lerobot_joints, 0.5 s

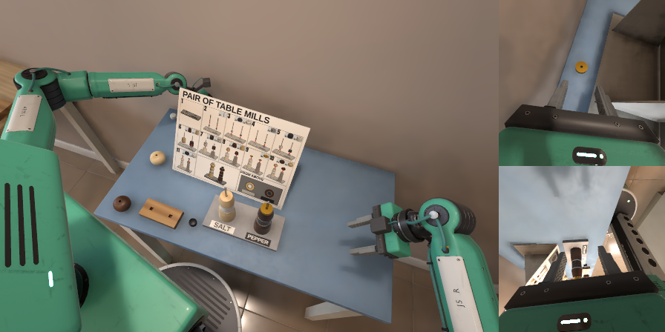R joints 72 71 -63 107 -63 95 -78, 483 -342 182, -22 45 -87, -90 -44 0, 60. L joints 81 58 -93 93 -64 44 -47, 660 244 72, 26 -64 -72, -92 -38 1, 51. Torso joints 574. Base. Camera 158 -213 806, 46 28 -84, 57 -82 4
{"right_j1.pos": 71.7, "right_j2.pos": 71.0, "right_j3.pos": -63.1, "right_j4.pos": 106.8, "right_j5.pos": -63.1, "right_j6.pos": 95.3, "right_j7.pos": -77.8, "right_grip.pos": 54, "left_j1.pos": 80.7, "left_j2.pos": 57.5, "left_j3.pos": -93.3, "left_j4.pos": 93.1, "left_j5.pos": -64.0, "left_j6.pos": 44.3, "left_j7.pos": -47.2, "left_grip.pos": 46, "t1.pos": 573.8, "forward.pos": 0.0, "left.pos": 0.0, "turn_left.pos": 0.0}

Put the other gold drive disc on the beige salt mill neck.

{"right_j1.pos": 71.7, "right_j2.pos": 71.1, "right_j3.pos": -63.1, "right_j4.pos": 106.8, "right_j5.pos": -63.1, "right_j6.pos": 95.3, "right_j7.pos": -77.8, "right_grip.pos": 54, "left_j1.pos": 79.6, "left_j2.pos": 54.0, "left_j3.pos": -93.4, "left_j4.pos": 91.4, "left_j5.pos": -65.1, "left_j6.pos": 42.7, "left_j7.pos": -46.7, "left_grip.pos": 46, "t1.pos": 573.8, "forward.pos": 0.0, "left.pos": 0.0, "turn_left.pos": 0.0}
